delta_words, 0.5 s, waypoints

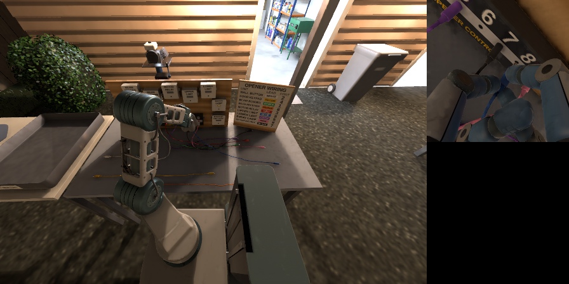R -146 613 703, -2 73 68, 100 0 3, 2, tips 0 -9 157, 27 0 158, 0 12 157, 24 0 99. Base. Head -90 48. Camera 727, 0 74 67, 100 0 0

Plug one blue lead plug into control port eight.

R right 5 down 12 away 15 tipnear 5 cw 1 close 2t500505497i499500500m500493497r500500500 B500500500 E501500
